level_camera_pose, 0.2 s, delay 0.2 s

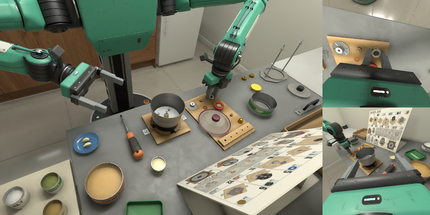R -125 367 382, 94 26 -23, -23 0 -97, 110. L 249 529 565, 0 100 0, 89 0 46, 27. Base. Camera 550, 4 74 67, 100 -6 0
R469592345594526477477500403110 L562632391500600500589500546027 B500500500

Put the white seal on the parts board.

L562633391500600500589500546042
